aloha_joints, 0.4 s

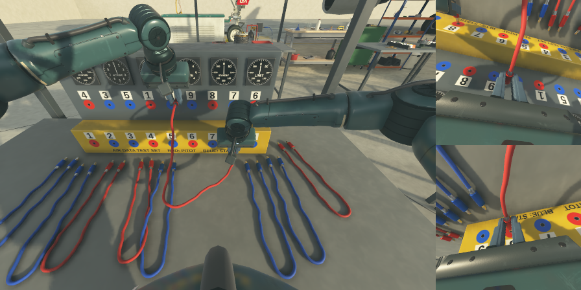R joints 98 20 -107 92 72 -69 78, 554 -54 57, 43 -1 -90, 1 100 0, 14. L joints 105 29 -88 83 81 -86 54, 593 130 226, 43 -1 -90, 1 100 0, 14. Torso joints 355. Base. Head 0 40. Camera 115 0 443, 77 0 -64, 0 -100 0
[1.830, 0.509, -1.529, 1.451, 1.422, -1.497, 0.937, 0.12, 1.717, 0.355, -1.873, 1.613, 1.248, -1.199, 1.370, 0.13, 0.355, 0.000, 0.000, 0.000, 0.001, 0.691]

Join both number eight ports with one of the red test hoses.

[1.830, 0.508, -1.529, 1.449, 1.423, -1.497, 0.935, 0.00, 1.710, 0.346, -1.868, 1.573, 1.254, -1.191, 1.340, 0.00, 0.355, 0.000, 0.000, 0.000, 0.000, 0.690]
